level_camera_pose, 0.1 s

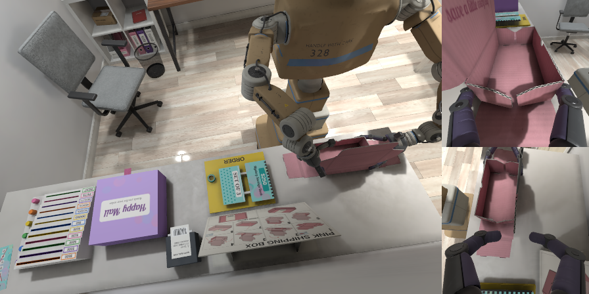R 282 797 310, 52 85 5, 16 -4 -99, 44, tips 0 -30 130, 0 30 131. L 529 933 400, -88 47 -12, -13 1 99, 126, tips 0 73 146, 0 -74 146. Base. Camera 1767, -11 89 44, 99 12 0
R570699327552585505516496401044t500500500i500500500 L632733350412547488487501599126t500500500i500500500 B500500500

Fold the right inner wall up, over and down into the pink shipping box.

R565696330540592504527492404044 L632735351412547488487500599116t500485504i500528507
